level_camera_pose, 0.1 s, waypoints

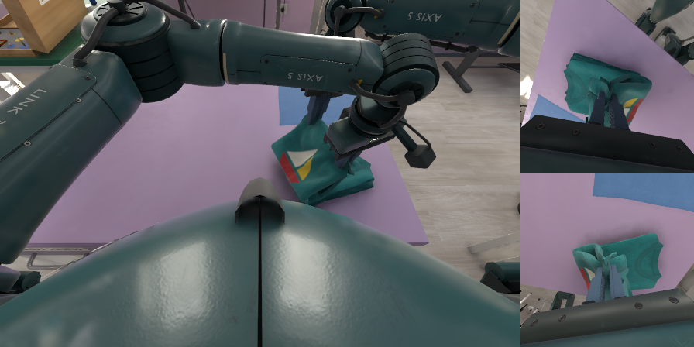R 127 351 382, -8 99 -13, 92 12 37, 10. L 171 351 258, 5 99 13, -93 9 -36, 9. Base. Head 0 57. Camera 1310, 0 84 54, 100 0 0
R532588346492599487592512537010 L543588314505599513407509464009 B500500500 E500500

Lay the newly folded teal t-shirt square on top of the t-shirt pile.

R537595348491599486592514536006 L548595317507599513408512463006 E500497
